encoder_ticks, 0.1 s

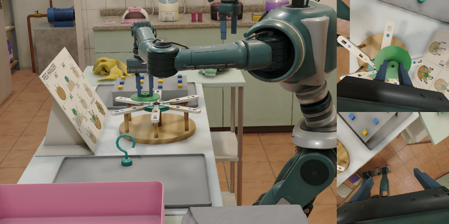R joints -13 127 23 116 -54 80 -145, 364 -313 275, 0 0 -100, 0 -100 0, 110. L joints 90 40 -84 96 -90 97 -8, 484 180 160, -1 1 -100, 89 45 0, 28. Torso joints 383. Base. Camera -362 1761 697, 41 -85 -32, -90 -43 -3
1901,3498,2310,3371,1430,2957,398,110,3068,2502,1091,3135,1027,3146,1959,28,383,0,0,2048

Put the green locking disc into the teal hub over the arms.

1901,3498,2310,3372,1430,2956,399,110,3066,2418,1088,3119,1021,3140,2141,0,384,0,0,2048
